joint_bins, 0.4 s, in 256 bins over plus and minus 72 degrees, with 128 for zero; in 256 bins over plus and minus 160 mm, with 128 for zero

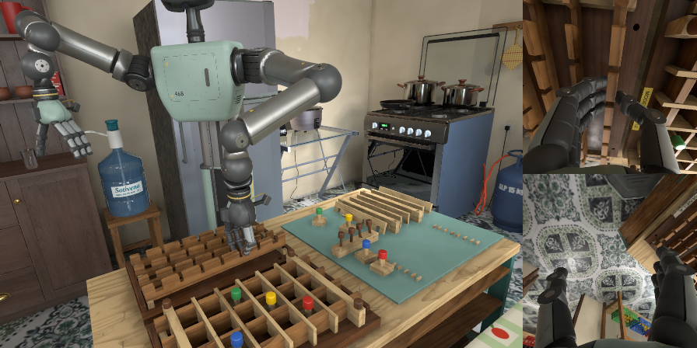R joints 133 45 -128 115 -74 24 63, 484 -269 349, 0 0 -100, 0 100 0, 126, tips 0 -75 145, 23 74 147, 0 74 147, -23 74 147. L joints 79 46 -103 96 -71 -6 4, 496 260 83, -5 -3 -100, 71 71 -5, 8, tips 0 15 145, 23 -11 147, 0 -11 146, -23 -11 147. Torso joints 834. Base. Camera 1210 512 542, -92 -24 -32, -23 97 -6

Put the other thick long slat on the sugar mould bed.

128 128 128 128 128 128 128 255 128 128 128 128 128 128 128 128 128 128 128 128 127 127 128 127 130 127 127 0 128 128 128 128 128 128 128 128 128 128 128 128 128 128 128 128
